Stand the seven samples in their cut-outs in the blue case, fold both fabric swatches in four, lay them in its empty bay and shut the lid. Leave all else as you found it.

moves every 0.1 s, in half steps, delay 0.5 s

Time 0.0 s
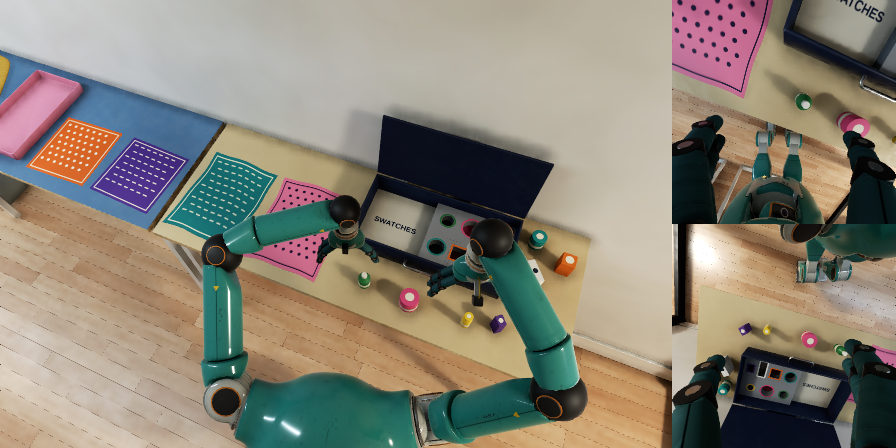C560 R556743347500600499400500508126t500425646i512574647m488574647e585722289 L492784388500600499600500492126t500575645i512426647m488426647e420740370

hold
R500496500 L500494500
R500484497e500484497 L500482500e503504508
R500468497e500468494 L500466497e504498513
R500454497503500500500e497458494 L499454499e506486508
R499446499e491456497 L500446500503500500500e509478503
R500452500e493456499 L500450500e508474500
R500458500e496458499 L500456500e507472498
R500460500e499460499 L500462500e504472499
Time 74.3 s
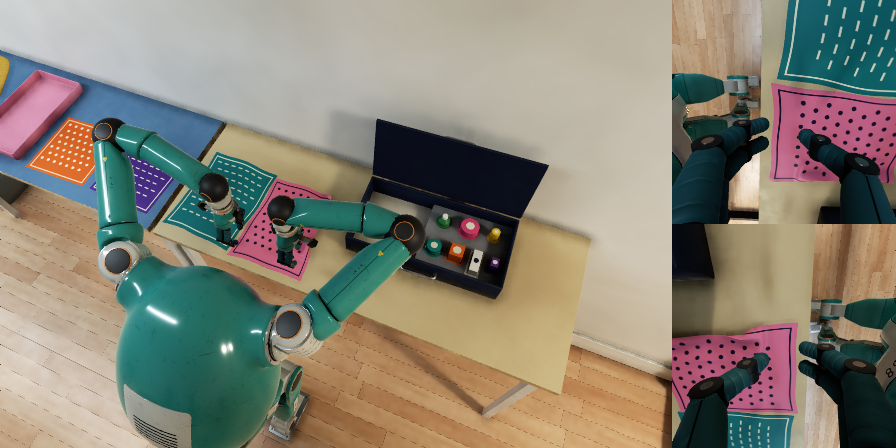C560 R453799399500600500463500407032t500475646i512524647m488523647e525736378 L410800417499600500537500593032t500525645i512476647m488476647e344726448

R499542499500500500500 L499542499
R500536500t500505500i500495500m500495500 L500536500t500496500i500504500m500504500
R499524501t500506500i500494500m500494500 L499524501t500495500i500505500m500505500
R500512500i500494500m500494500e499500501 L499512501i500505500m500505500
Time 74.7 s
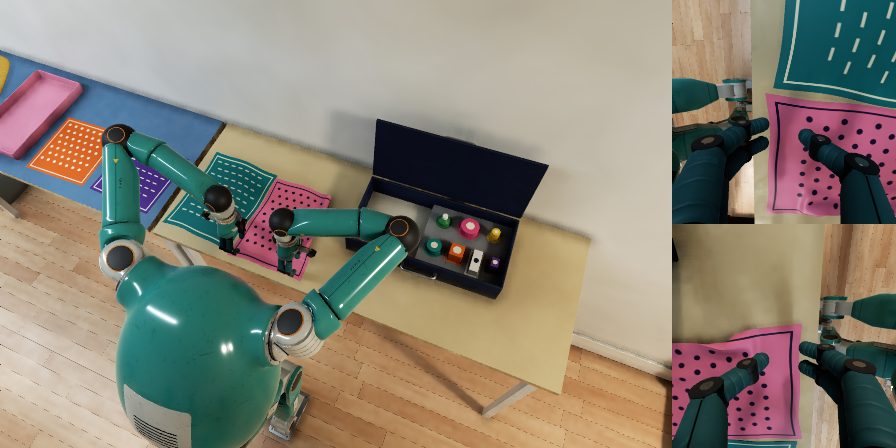C560 R451819399499600498462498408032t500475646i512524647m488524647e523749384 L407819418498600498538503592032t500525645i512476647m488476647e344738453

Rt500505500i500494500m500494500 Lt500496500i500505500m500505500
Rt500505500i500494500m500494500 L500506500t500496500i500505500m500505500
R501506501t500505500i500494500m500494500 Lt500496500i500505500m500505500
Rt500505500i500495500m500494500 Lt500496500i500505500m500504500
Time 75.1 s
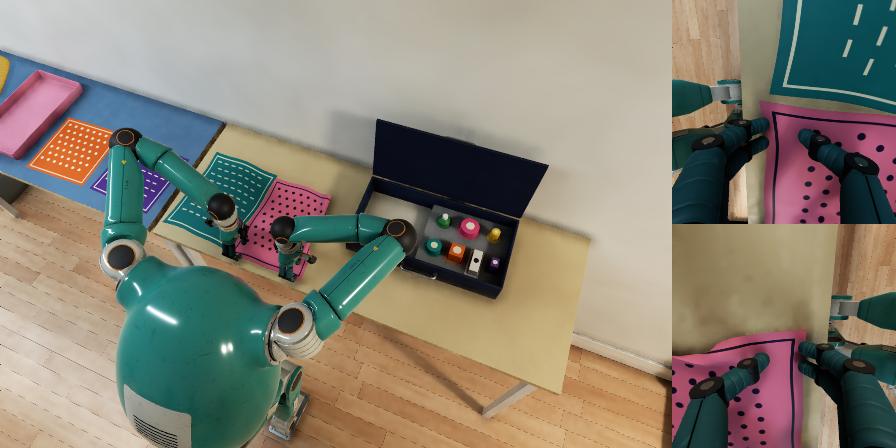C560 R450826399499600498462498408026t500478646i512521647m488521647e523754386 L407827418499600498538502592027t500522645i512478647m488478647e346742454

Rt500505500i500495500m500495500 Lt500496500i500504500m500504500
Rt500504500i500495500m500495500 Li500504500m500504500
Rt500504500i500495500m500495500 Lt500497501i500504501m500504501
Rt500504500i500495500m500495500 Lt500497501i500504501m500504501
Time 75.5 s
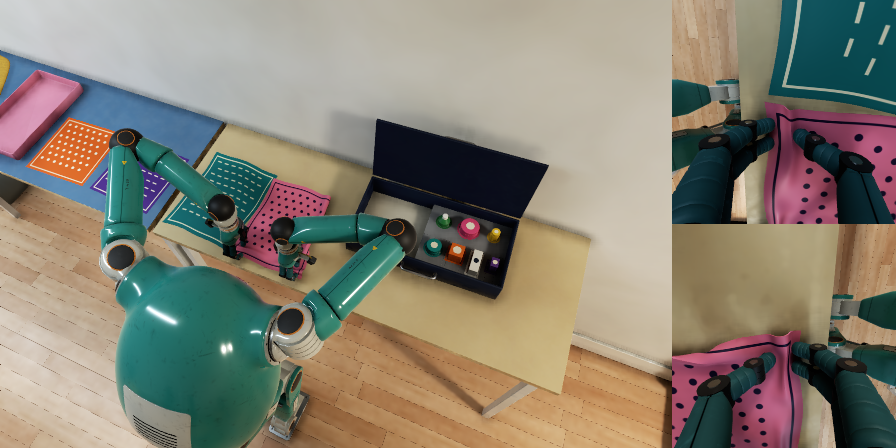C560 R450826399499600499462499408015t500483645i512515647m488515647e522753386 L407827418499600498538502592018t500518645i512483646m488483646e346742454

Rt500504500i500495500m500495500 Lt500497501i500504501m500504501
Rt500504500i500496500m500495500 Lt500496500i500505500m500505500
Rt500499500i500495500m500495500 Lt500495500i500505500m500505500
Ri500495500m500495500 Lt500495500i500506500m500505500
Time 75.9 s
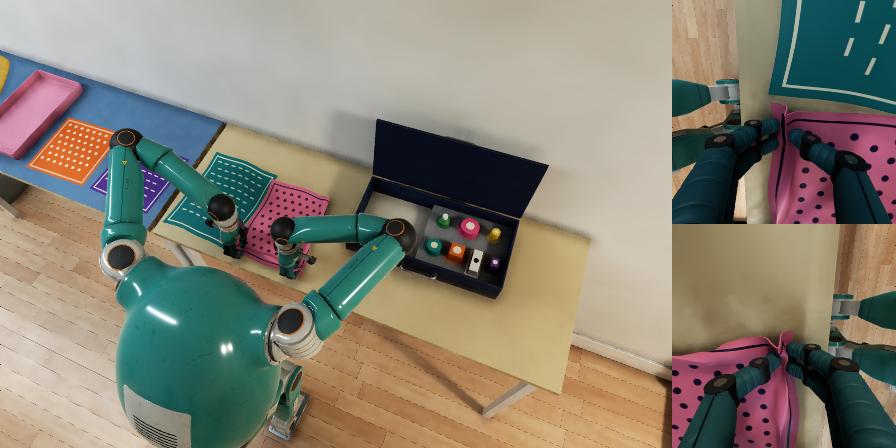C560 R450826399499600499462499408003t500489645i512510646m488508646e522753386 L407827418499600498538502592009t500513645i512488646m488488646e346742454

Rt500502499i500499499m500498499 Lt500501500i500506500m500506500
Rt500511496i500494497m500493496 Lt500501499i500506499m500506499
Rt500519491i500489493m500488493 Lt500491496i500507497m500507497
Rt500523488i500485492m500484491 Lt500482492i500511494m500512494
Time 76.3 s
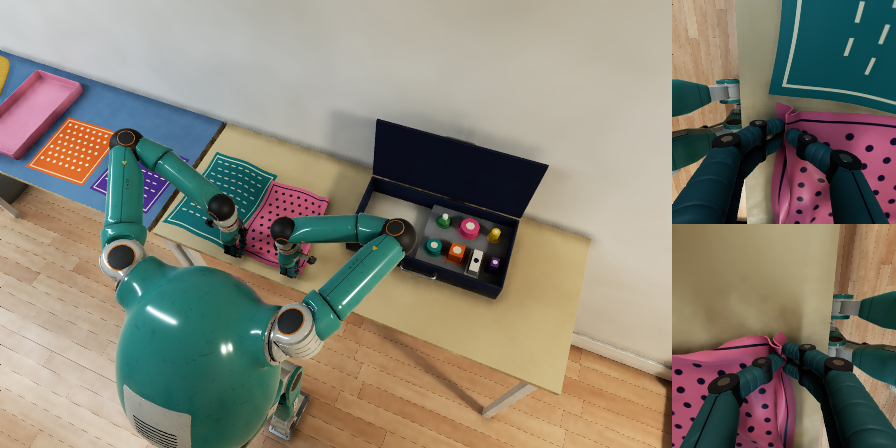C560 R450826399499600499462499408000t500491646i512506647m488505647e522753386 L407827418499600498538502592001t500510645i512492647m488492647e346742454

L499508501t500475488i500515491m500516491
Rt500521489
R503500500 L497502500
R506474503 L501476501500502500500t500480489
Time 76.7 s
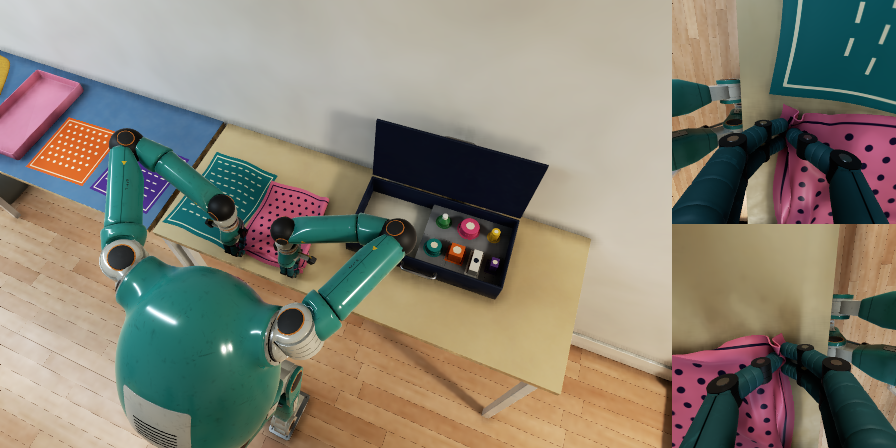C560 R450826399499600499462499408000t500490645i512504646m488503647e522753386 L407827418499600498538502592000t500512646i512497647m488495647e346742454

R509442505501500499500 L506442506
R511414508 L510414510503500500500m500509495
R514400511501500499500 L513400512e487438479
R517396517506500497500 L517396517506500497500
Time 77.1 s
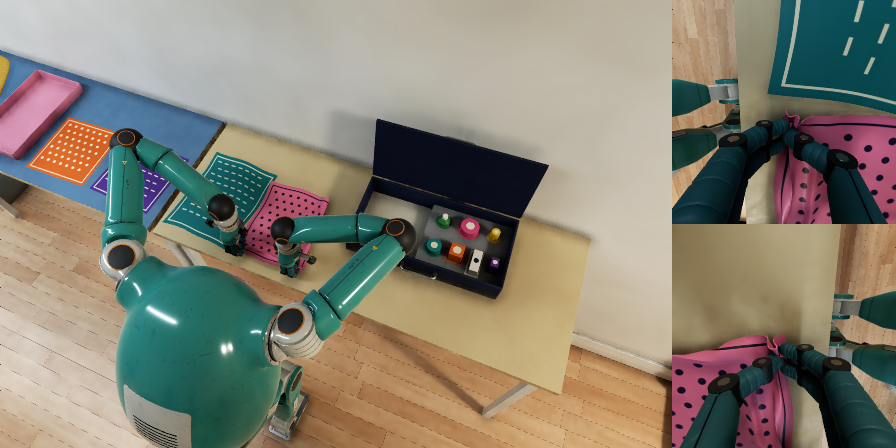C560 R450826400499600499462499408000t500491645i512503646m488503646e522753386 L407827418499600498538502592000t500507645i512498646m488497646e346742454

R520398522510500496500 L522398521510498496500
R523400525511500494500e502442469 L523400525511498497500
R525400529511500494500e501446470 L523402528511500497500
R526406539511498494500e498456476 L525406538513500496500
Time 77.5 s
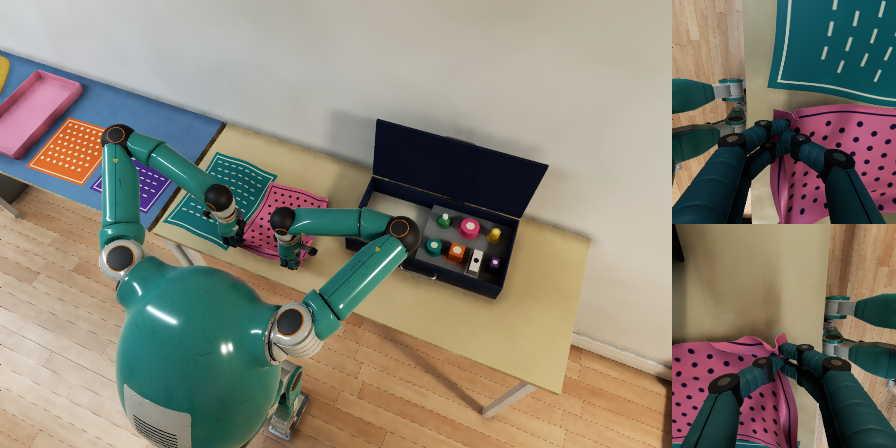C560 R452812401500600500462500408000t500492645i512503646m488503646e524746383 L408813420499600500539501592000t500503643i512497646m488503643e344736452

R528414549511498494500 L529412548513498496500
R529426559511500494500 L531426557513498496500
R532436567513500496500 L532438567511500494500
R534448574513500496500 L534448574511500494500e513488496
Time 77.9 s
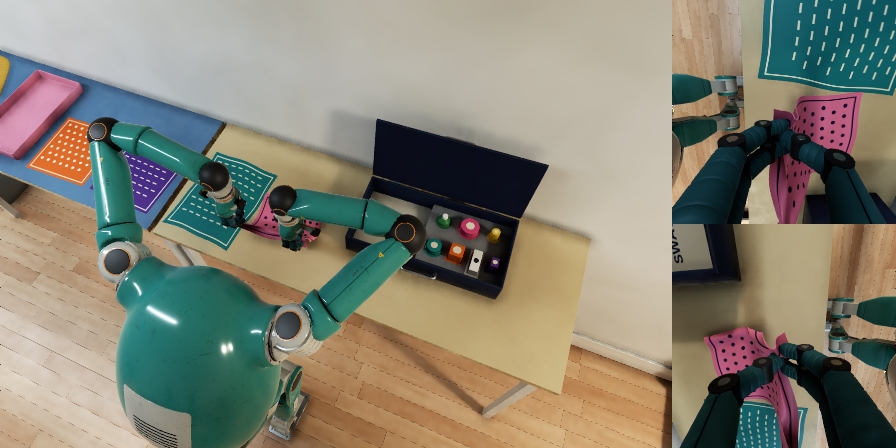C560 R457790406503600507462508408000t500492645i512503646m488503646e525733376 L413791425502600506538493592000t500503643i512497646m488503643e342724447

R533454579513500496500 L534454577513500496500e518486495
R533456579511500494500 L533456579513500496500
R534456580511500494500 L534456580513500496500
R534456580514500494500 L533456581513500496500
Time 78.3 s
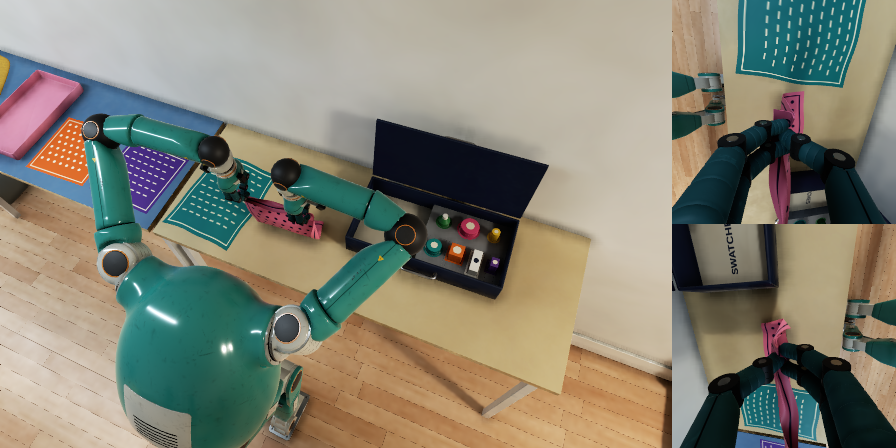C560 R464770419507598517463518409000t500492645i512503646m488503646e524725373 L421771438507598516537483591000t500503643i512497646m488503643e343717444

R534456580514500494500 L534456580513500496500
R534456580513500496500 L534456580513500496500
R533458579513500496500 L534458580514500494500
R531466577514500494500 L534466577514500494500
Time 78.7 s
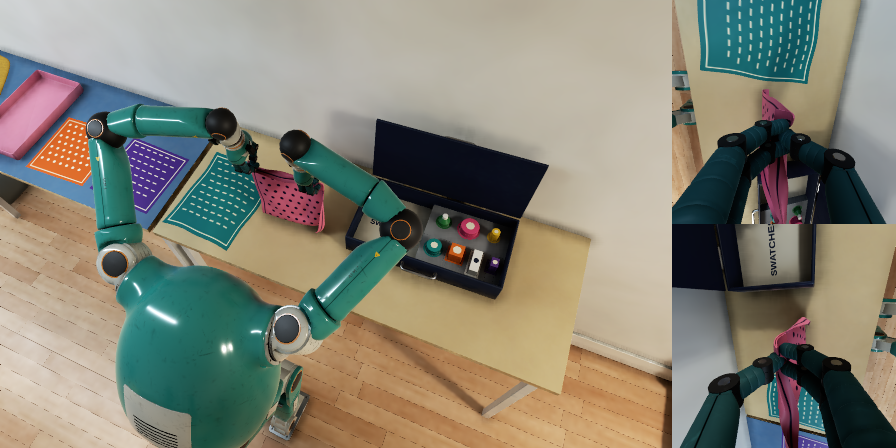C560 R471761435509597523464525410000t500492645i512503646m488503646e522724375 L427762453510597523537475590000t500503643i512497646m488503643e347715443

R530480567511500494500 L528482566513500496500
R513522529500502500500 L512524528500500500500t500487492i500508496
R494562486490500504500e516520498 L496564487487500504500e493518510
R482580461485500507500e525524491 L485580461483500506500
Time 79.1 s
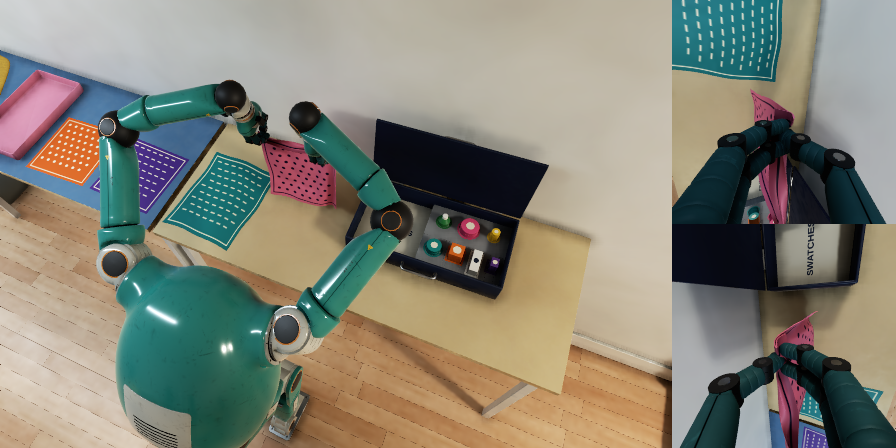C560 R478751452512594532465534413000t500492645i512503646m488503646e517723380 L435752471512594531536466587000t500503643i512497646m488503643e354715444

R481578448483500506500 L481578448483500506500t500487493i500507497m500509496
R478576442482500507500 L478574442482500507500t500488493i500506497
R476574441480500509500 L476574441482500507500m500508496
R476572441480500509500 L475570440480500509500t500496498i500499500m500502499
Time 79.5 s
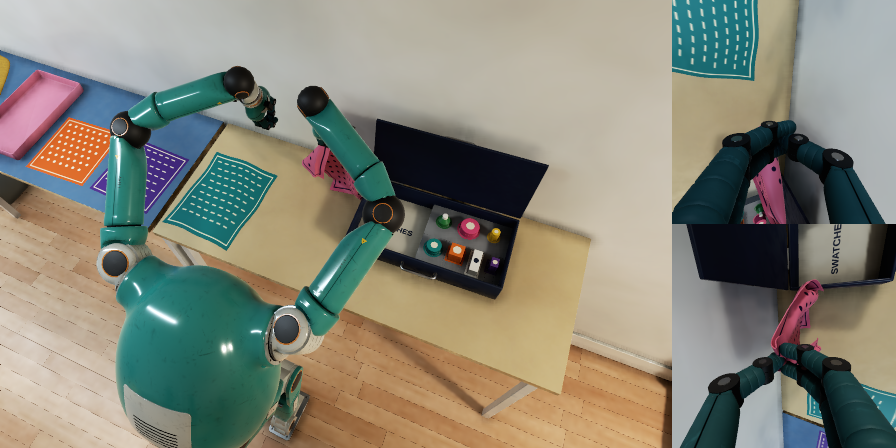C560 R482754461513594533465535413000t500492645i512503646m488503646e514724384 L439756480513594532536465587000t500500642i512504643m488502643e360717445

R476570438479500507500 L475570437479500507500t500501500i500496502m500499501
R476570438479500507500 L475570437479500507500t500505502i500493503m500495503
R475572440480500509500 L475570440480500509500i500493503m500496502
R475572440480500509500 L476572441480500509500t500504501
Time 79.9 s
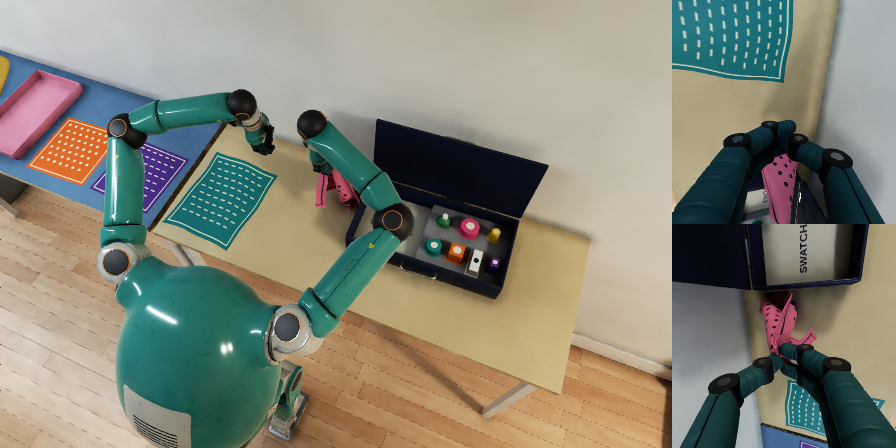C560 R478769451509597522464524410000t500492645i512503646m488503646e518729382 L435770469508597521537477590000t500500642i512504643m488501644e356721447

R476572438480500509500e513528496 L476574441479500507500t500504501i500493503e492524509
R476574441480500509500e511528497 L476574441480500506500m500496502e495526509
R478574442482500507500 L476572441482500507500t500504501
R478574442482500507500 L476574441482500507500t500505501i500492503
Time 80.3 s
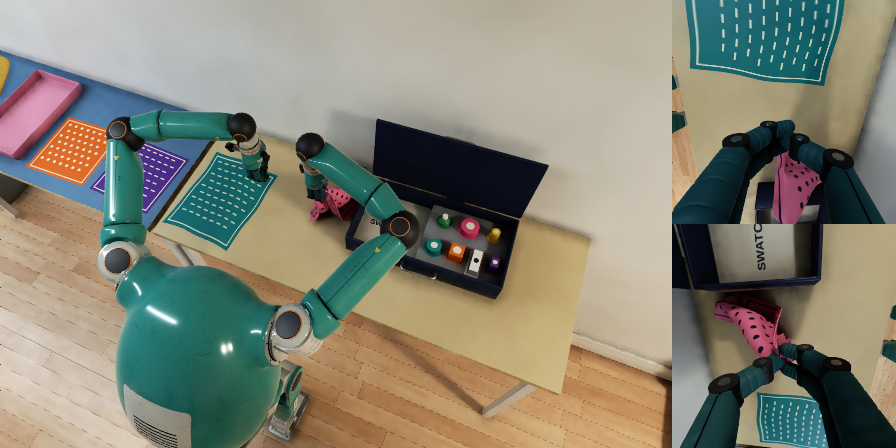C560 R473784437503600507463508408000t500492645i512503646m488503646e523735381 L429786455503600507538492592000t500502643i512503644m488500645e352727450

R478574442480500509500 L476574441482500507500
R475572440478500509500 L475572440479500507500t500505501i500491503m500495502
R475568440478500509500 L476566438478500509500t500505501
R478558445479500507500 L478556445478500509500t500506501
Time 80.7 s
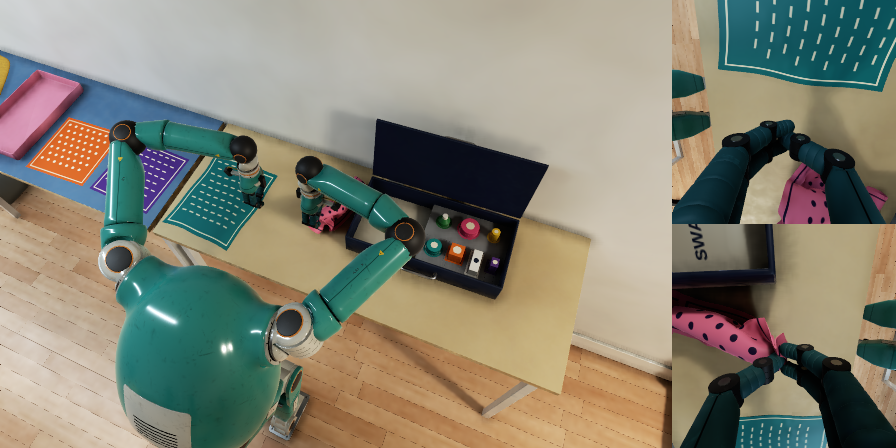C560 R467800423497600493463493408000t500492645i512503646m488503646e526742379 L423802442497600493538508592000t500502643i512503644m488499645e351732452

R482544455482500507500t500520489m500485492 L482546455482500507500i500490504m500494502
R490528473t500512493i500493495m500493495 L491528475489500503500t500511502i500484505m500489503
R497514492t500496498i500508499m500508499 L497512492t500520503i500476505m500479504
Rt500485501i500518501m500519501 L500504500t500526503i500470505m500474504
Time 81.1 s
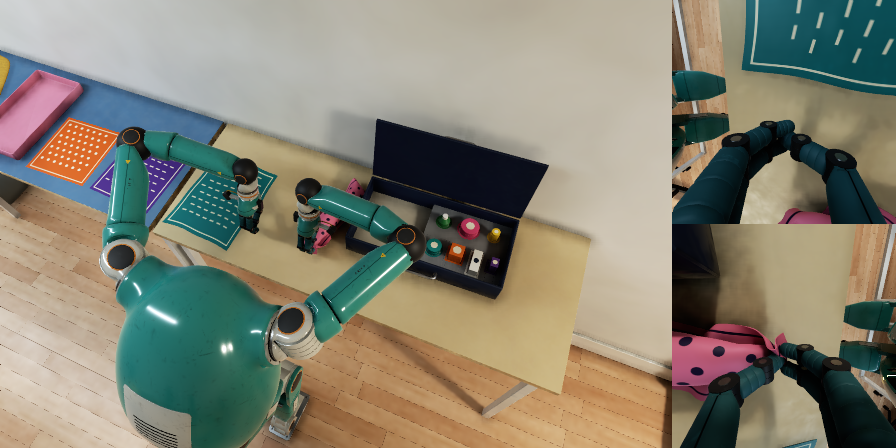C560 R461818408490597476464474410000t500492645i512503646m488503646e527753380 L417819426490597476536526590000t500502642i512503643m488499645e351744455

Rt500483501i500520501m500520501 Lt500522502m500481501
Lt500511501m500490500
R501496501t500491501i500507500m500507500 L500498503m500497499
R501478501503500500500t500493501m500502500 L500478503504500499500t500504503i500499499m500501499
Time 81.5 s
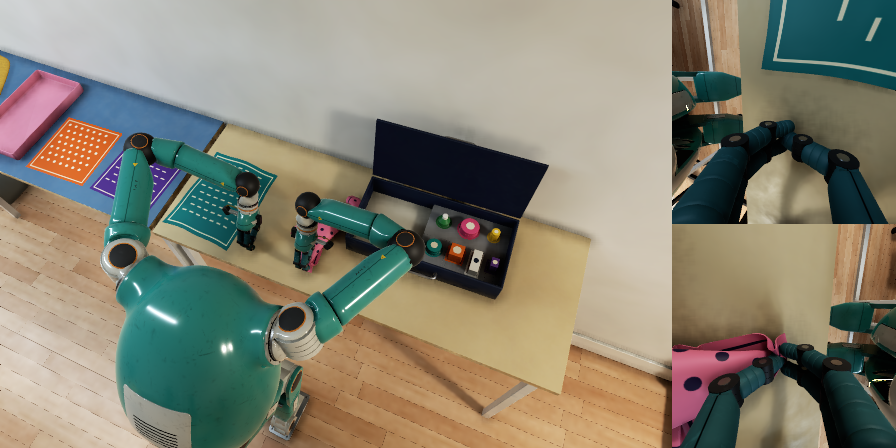C560 R458824402487594468465466413000t500492645i512504646m488504646e528758380 L414826420487594468535535587000t500504641i512503643m488495646e352749456

R504454501507500498500t500490501i500504500m500504500 L503454503508500497500t500508503i500496499m500497499e498460493
R518436504514500494500t500494500i500505500m500505500e512452479 L518436504513500496500t500504501i500497499
R538432506517500491500t500497500e516442466 L537430508517500494500t500502500
R560444513518500493500e526456450 L560444516520500491500
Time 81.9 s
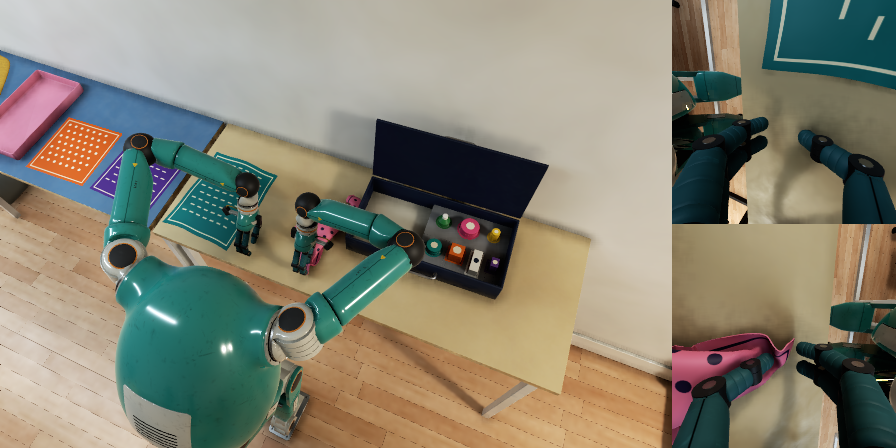C560 R458824402487594469465466413026t500479644i512523646m488522646e528758380 L414826420487594468535535587033t500524643i512474648m488474648e352749456

R575460520520500491500t500501500 L575462520521500493500t500499500
R582470521520500491500 L581472523520500494500i500501500m500501500
R581470523521500493500 L581468523520502491500t500499500
R570478517517500494500 L567476517517500491500t500499500
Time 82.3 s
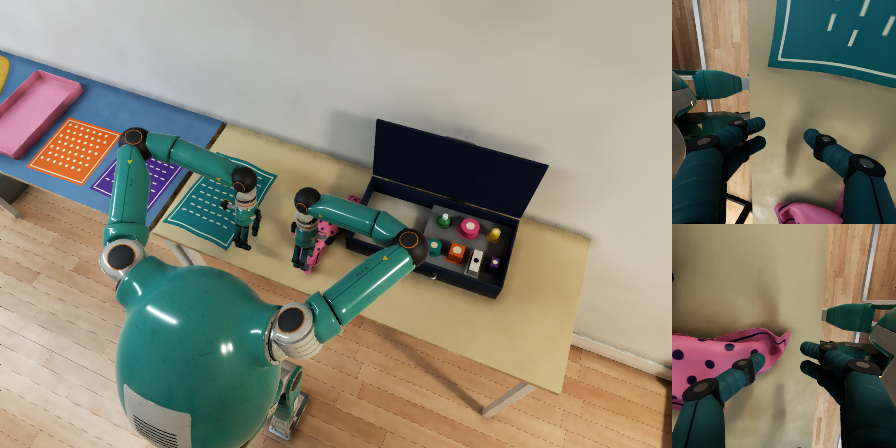C560 R463812403491597477463476410040t500470645i512527646m488527646e530749375 L418813421490597477536525590043t500531646i512471647m488471647e353739454

R553482512511500494500 L550482515514500494500t500499500
R528490508507500496500 L527490509508500497500
R509496503
hold
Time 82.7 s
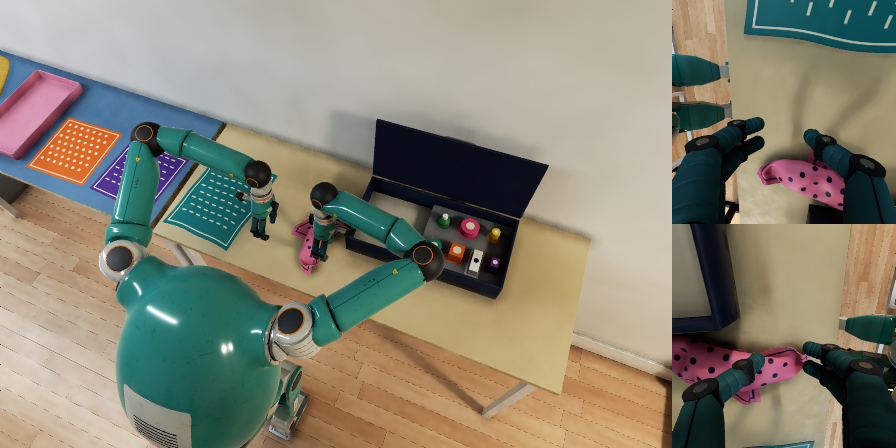C560 R480805408496600493462492408040t500471645i512528646m488528646e537744362 L436806426496600491538509592042t500530646i512471647m488471647e367734452

hold
R471504486t500502500i500498500m500498500 L519506521i500501500m500501500
R443506470t500504500i500497500m500497500 L538510542t500496499i500504499m500504499
R423508459t500502500i500498500m500498500 L542512549t500498500i500502500m500502500
